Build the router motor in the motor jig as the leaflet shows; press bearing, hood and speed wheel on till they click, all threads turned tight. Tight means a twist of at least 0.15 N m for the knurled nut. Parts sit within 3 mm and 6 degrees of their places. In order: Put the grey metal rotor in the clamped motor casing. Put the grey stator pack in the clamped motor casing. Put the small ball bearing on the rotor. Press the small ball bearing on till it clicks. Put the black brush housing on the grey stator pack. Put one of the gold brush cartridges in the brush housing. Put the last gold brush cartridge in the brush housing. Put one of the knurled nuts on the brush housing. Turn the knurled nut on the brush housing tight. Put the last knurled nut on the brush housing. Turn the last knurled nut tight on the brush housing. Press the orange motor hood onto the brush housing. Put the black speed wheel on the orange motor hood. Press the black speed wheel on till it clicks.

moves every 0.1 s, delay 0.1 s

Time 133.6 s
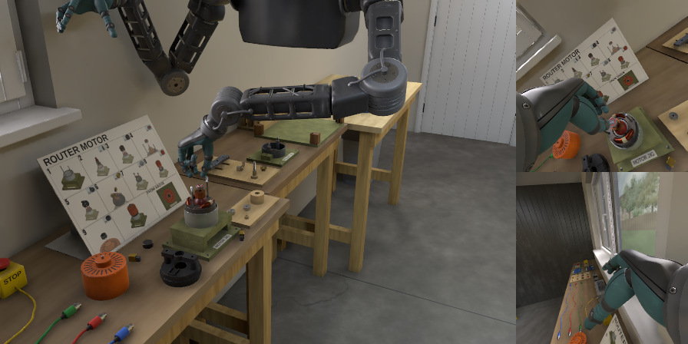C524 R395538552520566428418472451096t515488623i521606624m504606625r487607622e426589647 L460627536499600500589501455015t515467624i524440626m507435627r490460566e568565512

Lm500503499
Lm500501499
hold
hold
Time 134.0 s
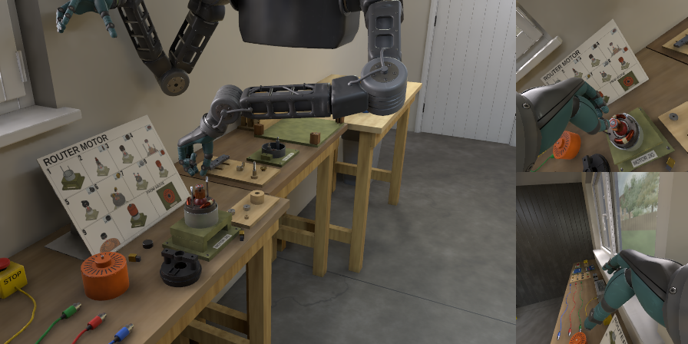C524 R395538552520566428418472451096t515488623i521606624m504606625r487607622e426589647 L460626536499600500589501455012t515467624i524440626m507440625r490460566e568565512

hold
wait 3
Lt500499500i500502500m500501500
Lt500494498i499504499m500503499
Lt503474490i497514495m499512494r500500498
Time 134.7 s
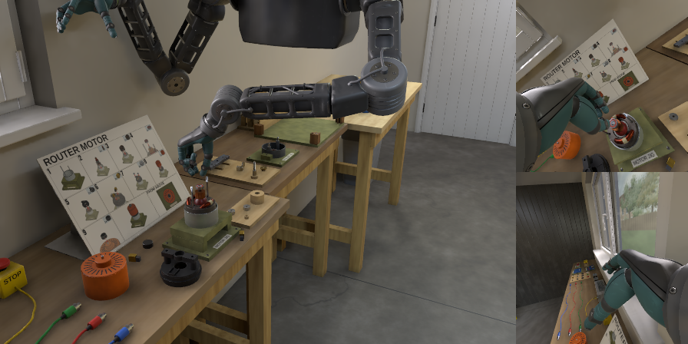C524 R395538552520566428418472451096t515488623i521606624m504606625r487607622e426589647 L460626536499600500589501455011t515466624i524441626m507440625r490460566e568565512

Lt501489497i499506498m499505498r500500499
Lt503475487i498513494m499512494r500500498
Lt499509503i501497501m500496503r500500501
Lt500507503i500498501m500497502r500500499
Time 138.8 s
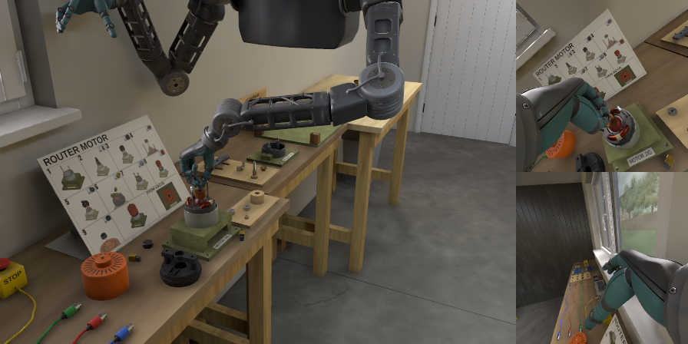C524 R395538552520566428418471451096t515488623i521606624m504606625r487607622e426589647 L460635536500600499589500455003t514462622i523442624m506446622r490458564e568568514

L500483500t500503501i500498501
L500480500t500499499i500500499m500498500
L500484500i500501499m500503498e501491494
L500491500t500498499m500504498
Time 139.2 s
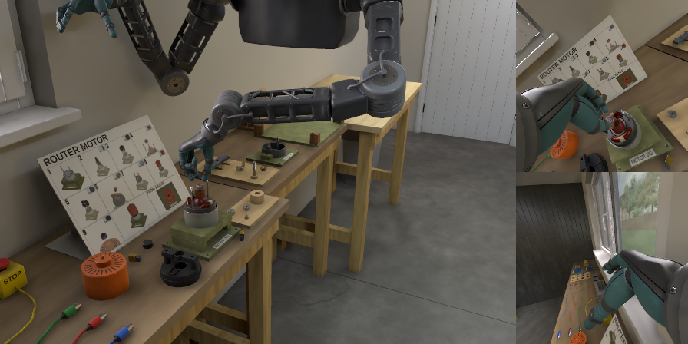C524 R395538552520566428418471451096t515488623i521606624m504606625r487607622e426589647 L460629536500600500589500455017t515469625i523438626m507435627r490460566e568567513

Lt500499500i500501500
hold
hold
hold
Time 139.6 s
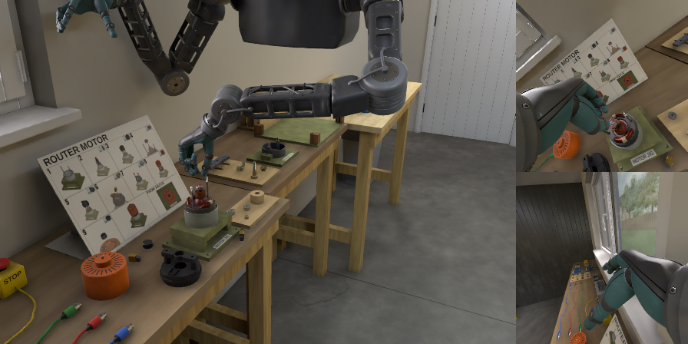C524 R395538552520566428418472451096t515488623i521606624m504606625r487607622e426589647 L460627536500600500589500455012t515467624i523440625m507439625r490460566e568565512

hold
hold
hold
hold
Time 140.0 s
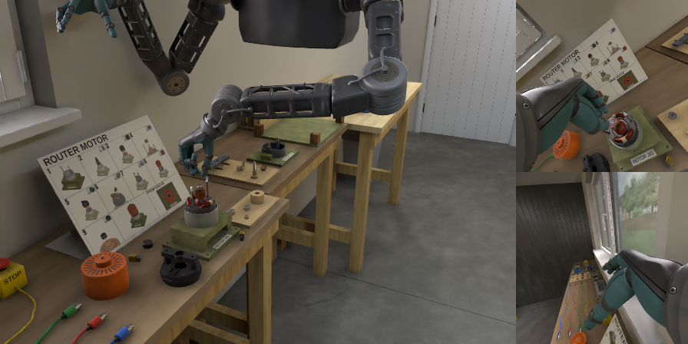C524 R395538552520566428418472451096t515488623i521606624m504606625r487607622e426589647 L460627536500600500589500455012t515467624i523440625m507439625r490460566e568565512

hold
hold
Lt500502501i500496501m499502499
Lt499514502i499483503m499510491
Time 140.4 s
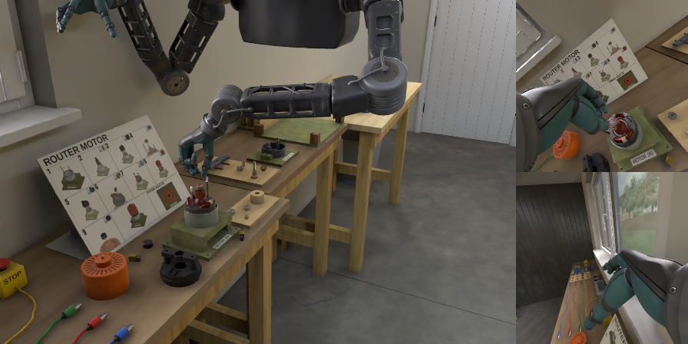C524 R395538552520566428418472451096t515488623i521606624m504606625r487607622e426589647 L460627536500600500589500455012t515467624i523440625m507439625r490460566e568565512

Lt499530502i496468502m499518473
Lt500538499i493463498m500513460
Lt501532496i494472495m501507464
Lt501518496i495486496m501500480
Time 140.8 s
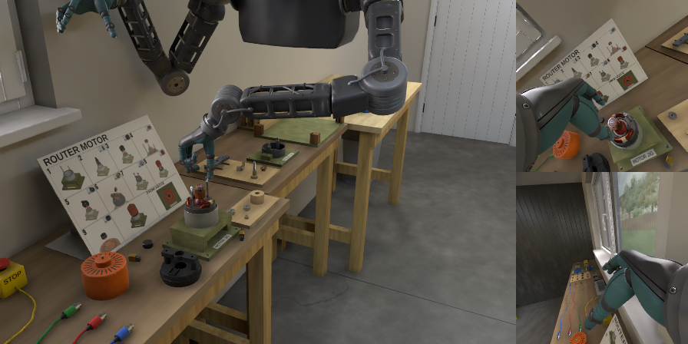C524 R395538552520566428418472451096t515488623i521606624m504606625r487607622e426589647 L460627536500600500589500455047t514494627i520408628m505457597r490460566e568565512

Lm500501493
Li499497499m500499496
Lm500499497
hold
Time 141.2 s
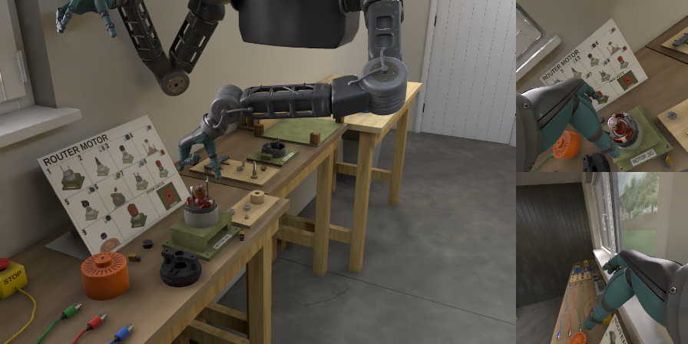C524 R395538552520566428418472451096t515488623i521606624m504606625r487607622e426589647 L460627536500600500589500455071t515512623i515395624m506457576r490460566e568565512

hold
L499502497500497500500t500490502i500505502
L498504493501493500500t500483502i500511502
L498507489502488500500t500485501i500511501
L497509486502484500500t500490500i500512500
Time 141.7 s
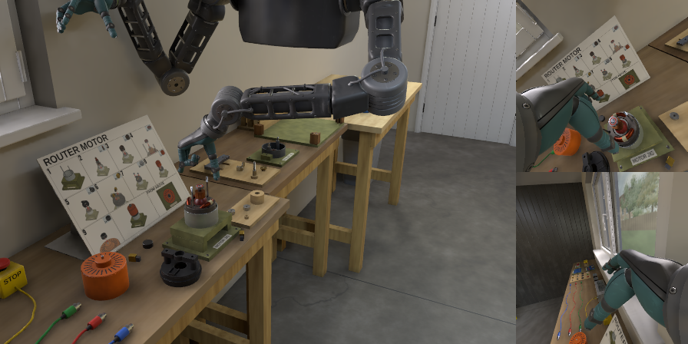C524 R395538552520566428418472451096t515488623i521606624m504606625r487607622e426589647 L460627535500600500591500459060t515503625i515400626m506456575r490460566e569565512

L497510484502482500500t500490499i500510499
L496510484502481500500t500488500i500511500
L496510484502481500500t500494500i500511500
L496510484502482501500t500496500i500505500
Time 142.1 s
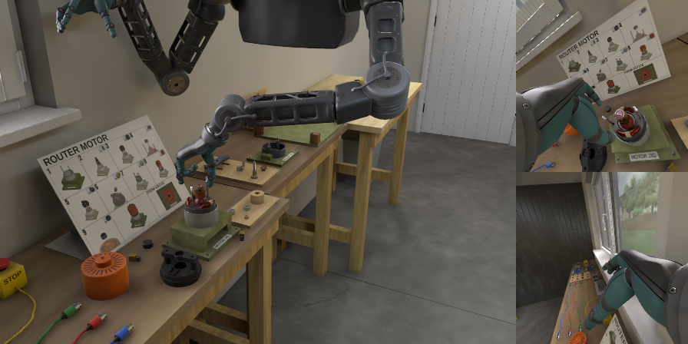C524 R395539552520566428418472451096t515488623i521606624m504606625r487607622e426589647 L459631528500600504599501484038t515489624i515415625m506456575r490460566e570569514

L497510483502482500500t500498500i500504500
L497510483502482500500i500502500
L496510484502481500500t500501500m500500499
L497510484502481500500t500501500i500502500r500500499
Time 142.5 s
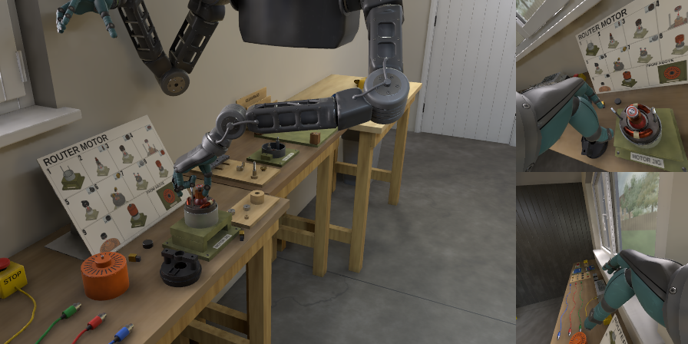C524 R395538552520566428418472451096t515488623i521606624m504606625r487607622e426589647 L457636521498600507599501511030t515484625i515422625m506456575r490460566e571573518

L497510484502482500500t500499500r500499500
L497510484502482501500m500500499
L496510484502481502500i500499500m500500501r500500501
L496510484502481502500m500500501e496508510
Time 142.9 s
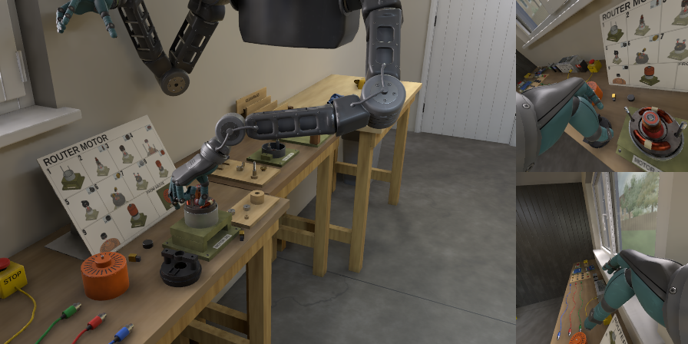C524 R395538552520566428418472451096t515488623i521606624m504606625r487607622e426589647 L456640514496599510593500537029t515484625i515424625m506456574r490459565e570577522

L497510484501482501500
L497509484501482501500
L497510485501482502500
L497510484501481502500
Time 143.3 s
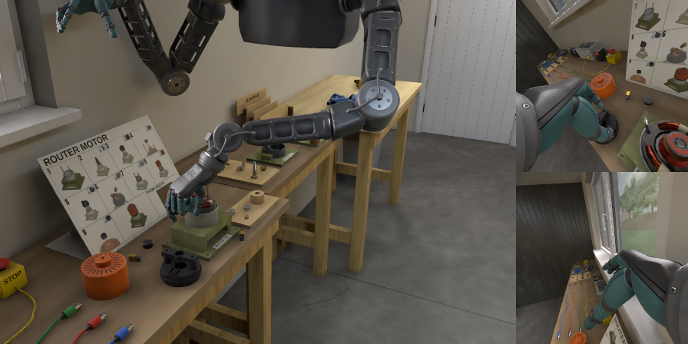C524 R395539552520566428418472451096t515488623i521606624m504606625r487607622e426589647 L454644508491599511579501561029t515484625i515423625m506456574r490460566e568581527

L497510484501481502500
L497510484502482502500
L498511484502482502500
L497510485501482502500
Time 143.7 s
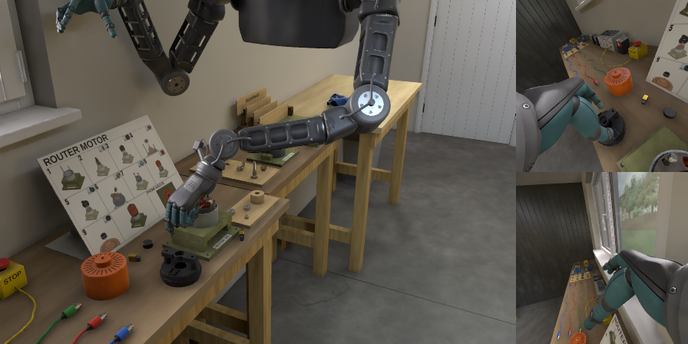C524 R395539552520566428418472451096t515488623i521606624m504606625r487607622e426589647 L453649501485598510560501580029t515484625i515423625m506456574r490460566e563584532

L497508487501485501500
L497506489501488501500
L498504492500491501500
L499503496500494500500
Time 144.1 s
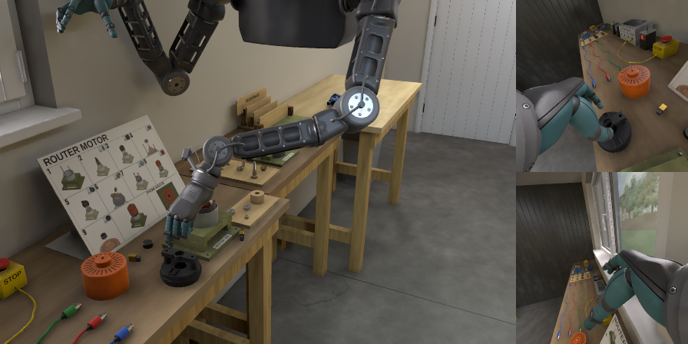C524 R395539552520566428418471451096t515488623i521606624m504606625r487607622e426589647 L452652495481598508540500592029t515484625i515423625m506456574r490460566e558586536

hold
hold
hold
hold
hold
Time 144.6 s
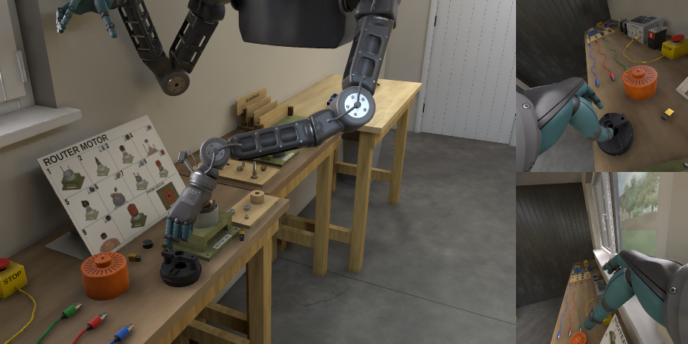C524 R395539552520566428418472451096t515488623i521606624m504606625r487607622e426589647 L452653494481598507535500594029t515484625i515423625m506456574r490460566e556586537

L501507500
L501515501e498500500
L502520501e496500502
L501520500e494500503
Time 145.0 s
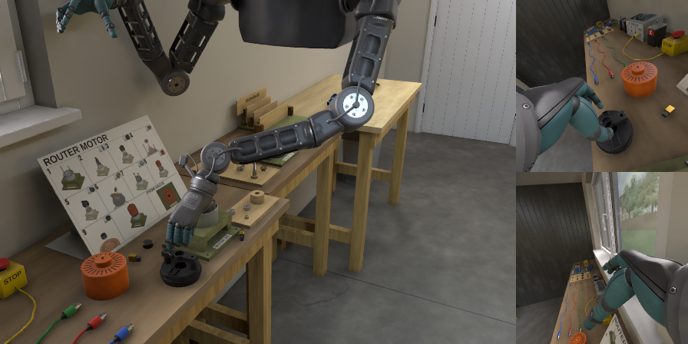C524 R395539552520566428418472451096t515488623i521606624m504606625r487607622e426589647 L452657494481598507535500594029t515484625i515423625m506456574r490460566e556586537

L501517500e495500504
L500511500
hold
hold
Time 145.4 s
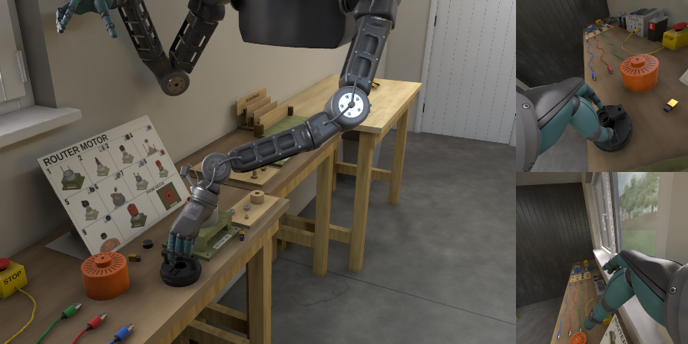C524 R395539552520566428418472451096t515488623i521606624m504606625r487607622e426589647 L452663494481598507535500594029t515484625i515423625m506456574r490460566e553586538

L500500500
hold
Lt500495500i500505500
hold
Lt500495500i500505500
Lt500496500i500505500
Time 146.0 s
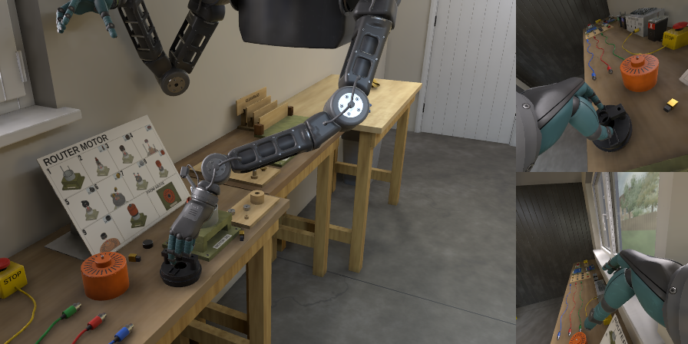C524 R395539552520566428418472451096t515488623i521606624m504606625r487607622e426589647 L452663494481598507535500594024t515480625i515426625m506456574r490460566e553586539

Lt500496500i500505500
Lt500495500i500505500
Lt500495500i500505500
Lt500495500i500505500
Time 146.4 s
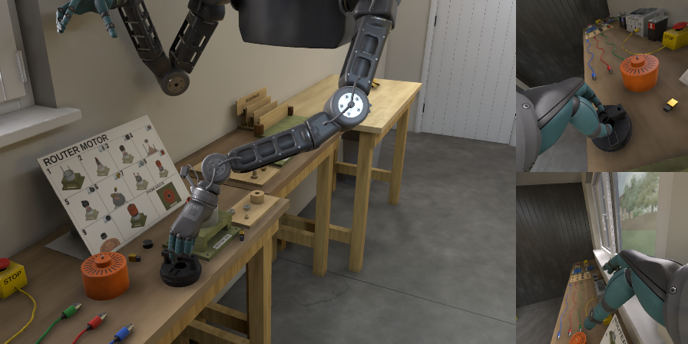C524 R395539552520566428418472451096t515488623i521606624m504606625r487607622e426589647 L452663494481598507535500594016t515476625i516432626m506456574r490460566e553586539

Lt499500500i500503500
Lt500493498i500507498m500500499r500500499
Lt501486496i502514496m500500497r500500497
Lt502480494i503518494
Lm500500497r500500497
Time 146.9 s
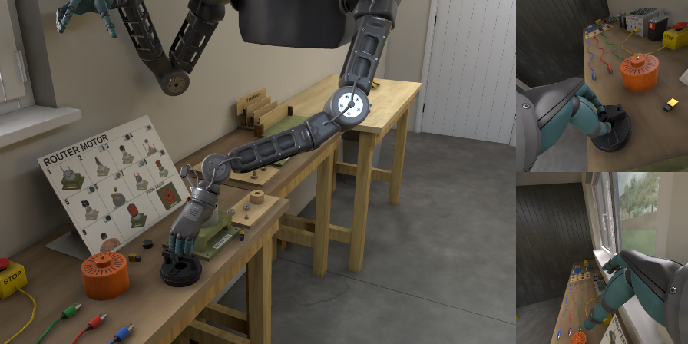C524 R395539552520566428418472451096t515488623i521606624m504606625r487607622e426589647 L452663494481598507535500594012t515472624i516435625m506456573r490460564e553586539

L500500500t501480494i502519493m500500497r500500497
Lt502480494i502520493m500500497
Lt502479493m500500497r500500497
Lm500500497
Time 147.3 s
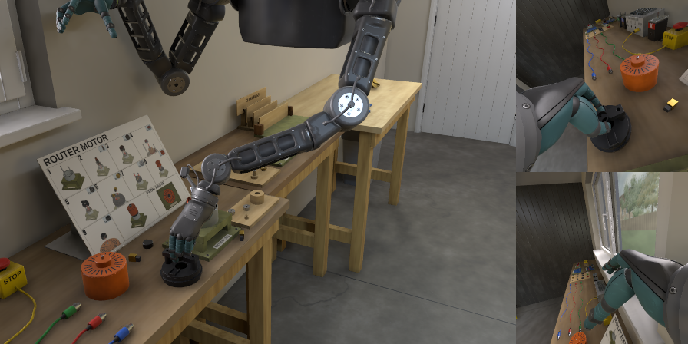C524 R395539552520566428418472451096t515488623i521606624m504606625r487607622e426589647 L452663494481598507535500594011t515472624i515436625m506456569r490460561e553586539

L500498500t503478493m500500497r500499497
L500490500m500500497r500499497
L500481500i503521493m500500497
L500472500
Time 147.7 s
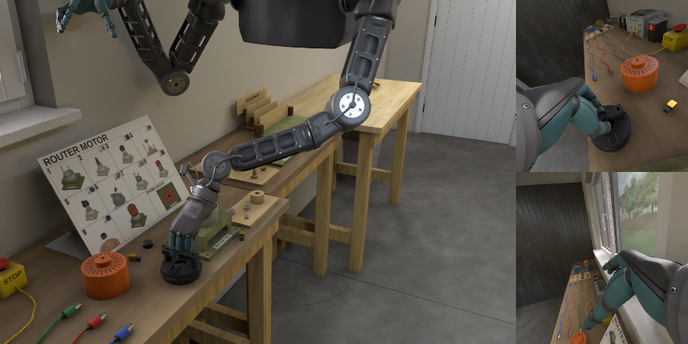C524 R395539552520566428418472451096t515488623i521606624m504606625r487607622e426589647 L452661494481598507535500594011t515472624i515436625m506456565r490459557e554586538

L500467500t502479493m500499498r500499499
L500465499
L500465500e508495490
L501465500
